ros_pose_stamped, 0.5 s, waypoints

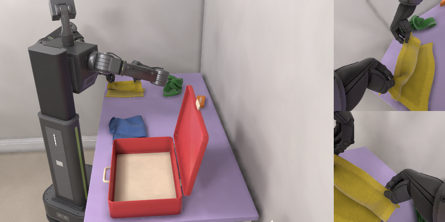R 502 -132 89, 17 8 -98, 88 44 19, 0, tips 14 37 102, 18 48 106, 3 50 107, -11 41 102, -24 43 92. L 422 6 89, 16 -4 -99, -96 21 -16, 2, tips 14 -36 102, 17 -51 105, 3 -50 105, -11 -45 103, -24 -46 92. Base. Camera -1319 -1230 1097, 78 37 -51, 43 -90 0
right_pose: {position: {x: 0.5018, y: -0.1322, z: 0.0894}, orientation: {x: 0.525, y: 0.846, z: 0.080, w: 0.050}}
right_gripper: {position: 0.0000}
right_thumb: {thumb_x: 0.0140, thumb_y: 0.0371, thumb_z: 0.1023}
right_index: {index_x: 0.0184, index_y: 0.0483, index_z: 0.1056}
right_middle: {middle_x: 0.0032, middle_y: 0.0495, middle_z: 0.1069}
right_ring: {ring_x: -0.0107, ring_y: 0.0412, ring_z: 0.1025}
right_little: {little_x: -0.0236, little_y: 0.0431, little_z: 0.0921}
left_pose: {position: {x: 0.4219, y: 0.0061, z: 0.0887}, orientation: {x: -0.623, y: 0.778, z: -0.065, w: 0.048}}
left_gripper: {position: 0.0016}
left_thumb: {thumb_x: 0.0142, thumb_y: -0.0363, thumb_z: 0.1020}
left_index: {index_x: 0.0171, index_y: -0.0505, index_z: 0.1052}
left_middle: {middle_x: 0.0026, middle_y: -0.0505, middle_z: 0.1050}
left_ring: {ring_x: -0.0110, ring_y: -0.0452, ring_z: 0.1027}
left_little: {little_x: -0.0236, little_y: -0.0458, little_z: 0.0920}
base: {forward: 0.0000, left: 0.0000, turn_left: 0.000}

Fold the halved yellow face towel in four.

right_pose: {position: {x: 0.5306, y: -0.1167, z: 0.1227}, orientation: {x: 0.522, y: 0.841, z: 0.122, w: 0.076}}
right_thumb: {thumb_x: 0.0153, thumb_y: 0.0539, thumb_z: 0.0943}
right_index: {index_x: 0.0169, index_y: 0.0343, index_z: 0.0996}
right_middle: {middle_x: 0.0038, middle_y: 0.0396, middle_z: 0.1024}
right_ring: {ring_x: -0.0106, ring_y: 0.0419, ring_z: 0.1024}
right_little: {little_x: -0.0234, little_y: 0.0440, little_z: 0.0921}
left_pose: {position: {x: 0.4530, y: 0.0244, z: 0.1221}, orientation: {x: -0.594, y: 0.795, z: -0.098, w: 0.071}}
left_gripper: {position: 0.0000}
left_thumb: {thumb_x: 0.0151, thumb_y: -0.0517, thumb_z: 0.0948}
left_index: {index_x: 0.0170, index_y: -0.0377, index_z: 0.1002}
left_middle: {middle_x: 0.0032, middle_y: -0.0440, middle_z: 0.1021}
left_ring: {ring_x: -0.0109, ring_y: -0.0456, ring_z: 0.1026}
left_little: {little_x: -0.0235, little_y: -0.0458, little_z: 0.0920}
